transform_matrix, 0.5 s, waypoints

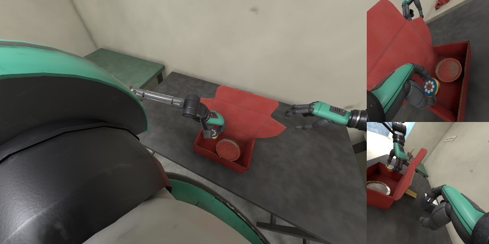R 593 -75 186, 0 42 -91, 2 91 42, 47, tips 15 16 124, 24 77 125, 6 78 125, -10 40 67, -21 39 60. L 370 158 115, 1 0 -100, -87 50 -1, 49, tips 14 -13 124, 24 -78 125, 6 -77 125, -10 -43 56, -22 -42 51. Base. Head 43 53. Camera 69 51 603, 42 41 -81, 68 -74 -2
right matrix: -1.000 0.018 -0.002 0.593 0.015 0.906 0.423 -0.075 0.009 0.423 -0.906 0.186; gripper: 0.047; thumb: 0.015 0.016 0.124; index: 0.024 0.077 0.125; middle: 0.006 0.078 0.125; ring: -0.010 0.040 0.067; little: -0.021 0.039 0.060
left matrix: -0.501 -0.865 0.008 0.370 -0.865 0.501 0.000 0.158 -0.004 -0.006 -1.000 0.115; gripper: 0.049; thumb: 0.014 -0.013 0.124; index: 0.024 -0.078 0.125; middle: 0.006 -0.077 0.125; ring: -0.010 -0.043 0.056; little: -0.022 -0.042 0.051
base: 0.000 0.000 0.000
head: 0.743 0.917

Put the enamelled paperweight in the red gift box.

right matrix: -1.000 0.017 -0.001 0.593 0.015 0.906 0.423 -0.075 0.009 0.423 -0.906 0.187; thumb: 0.015 0.015 0.124; ring: -0.010 0.040 0.066
left matrix: -0.501 -0.865 0.005 0.368 -0.865 0.501 0.001 0.162 -0.003 -0.004 -1.000 0.039; gripper: 0.034; thumb: 0.015 -0.036 0.120; index: 0.022 -0.065 0.123; middle: 0.006 -0.066 0.122; little: -0.021 -0.042 0.051
head: 0.741 0.917
